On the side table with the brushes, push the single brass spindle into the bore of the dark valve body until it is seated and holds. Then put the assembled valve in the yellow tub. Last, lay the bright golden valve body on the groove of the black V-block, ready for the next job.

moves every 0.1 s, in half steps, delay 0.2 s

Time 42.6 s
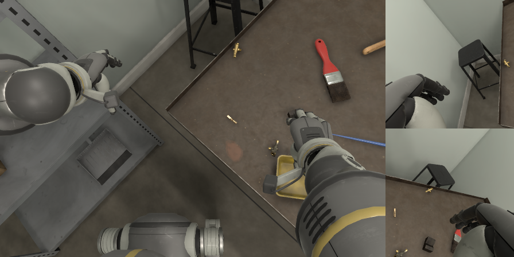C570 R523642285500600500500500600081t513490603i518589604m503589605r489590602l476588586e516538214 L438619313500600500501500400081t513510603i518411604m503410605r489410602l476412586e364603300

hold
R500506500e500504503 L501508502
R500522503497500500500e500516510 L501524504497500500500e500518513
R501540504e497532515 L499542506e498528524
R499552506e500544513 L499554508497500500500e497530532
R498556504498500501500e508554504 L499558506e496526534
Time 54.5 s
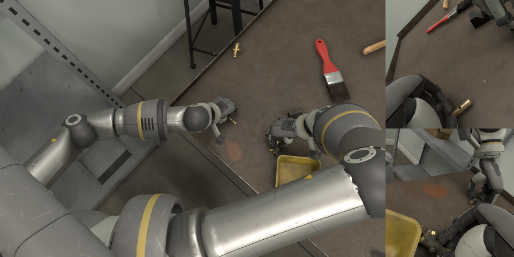C570 R523716305491598481409500542006t513529604i521545606m505549605r492534552l483533547e541611263 L488720329500600500429500429000t515469590i516454591m505463557r492466552l482467546e392668307

R500482500r500500498 L500482500t501496499r500499498
R500484500t500503499r500501498l500501498 L500482500
R498482501t500499501i500500501m501499501r500500505l500500505 L500482500
R500482500t500501501m501497501 L500480500
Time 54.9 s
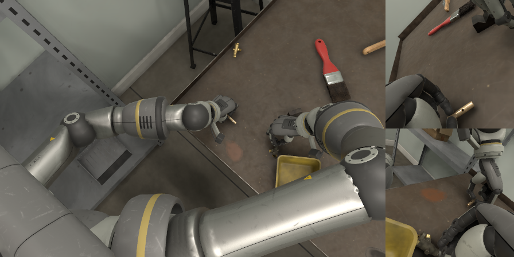C570 R523712305491598481409500542000t513535603i520542605m505546604r492533550l482533545e540608262 L488717329500600500429500429000t514469590i516454591m505463555r492466550l482466545e392666308

R500482500t500501501 L500482500t501496498i501504498m500499499r500499499l500500499
R500482500t500503500m500496500 L500484500
R500486500t500503499i499497499m500498499 L500488500
Rt501507497i499495498m499497498r500500498l500500498
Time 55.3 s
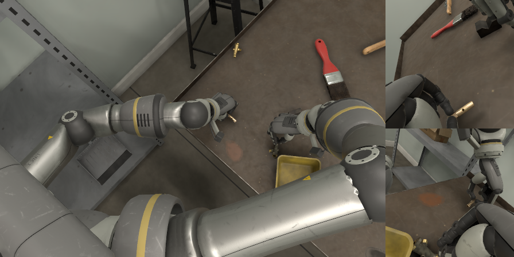C570 R523708305491598481409500542000t513534604i520543606m506544605r492533555l482533550e539604262 L488713329500600500429500429000t515469590i516454591m505463554r492465549l482466544e392665309

Rt501507497m499497498 L500498500
Rt501507498r500500497
Rl501500498
R499500498t501504499i499499500m500500499
R498500497500500497500t500494500i501508501m501508501r500500501l501500500
R495502496498498494500t500483501i500516501m501516501r500500502l500500501
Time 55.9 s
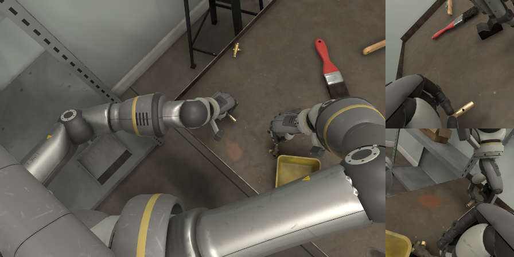C570 R523707305491598481409500542000t512536604i520541605m505542605r492533553l482533548e539603261 L488712329500600500429500429000t515469591i517455591m505462554r492465548l482466544e392664309

R494504495497496492500t500480501i500516500m500519501l500500502
R492504493497496492500i500515498r500500502
R492504493498496491500
R494504492498496491500l500500501
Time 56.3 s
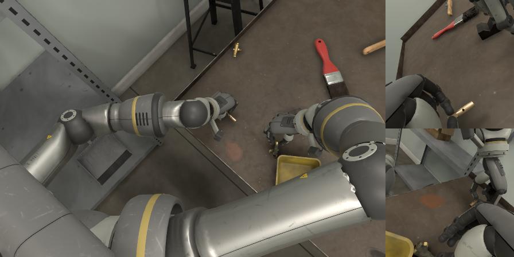C570 R522707304495598479409504541020t512523605i520553607m506557605r492533554l483533548e538601263 L488711329500600500429500429000t515469590i517455591m505462554r492465548l482466544e392664309

R494506492498496491500
R494510492497496492500r500500501
R495510494497496492500
R495510494498496494500
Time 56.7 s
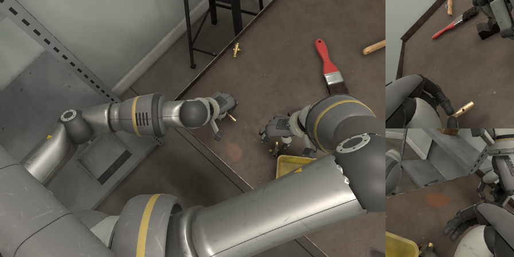C570 R521708303501598478408509538034t512516605i520562605m505563606r492533555l483533549e536599265 L488711329500600500429500429000t515469591i517455591m505462554r492465548l482466544e392664309

R495512494499498496500
R497512492
R500514493
R500516493
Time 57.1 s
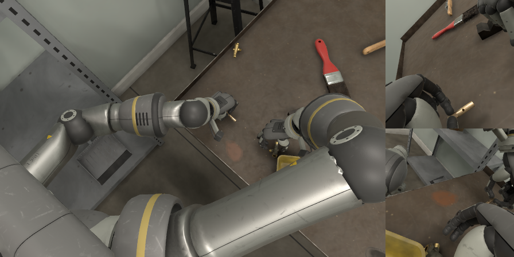C570 R520711301507597476408515535035t512515605i520562605m505564606r492533556l483533550e535598267 L488712329500600500429500429000t515469590i517455591m505462554r492465548l482466544e392664309

R501518494
R501518494
R502514496
R500508497
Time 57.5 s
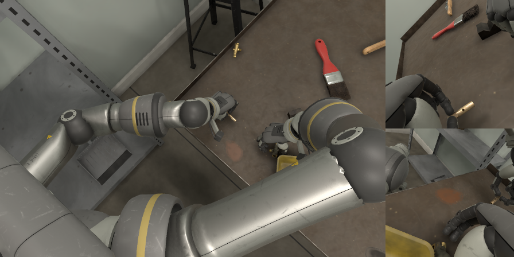C570 R520714300507597476408515535035t512515605i520562605m505564606r492533556l483533550e536601267 L488712329500600500429500429000t515469591i517455591m505462554r492465548l482466544e392664309

hold
hold
Rt500505499i499497500m500497500
Rt500506500i499496501m500496501
Ri500496501
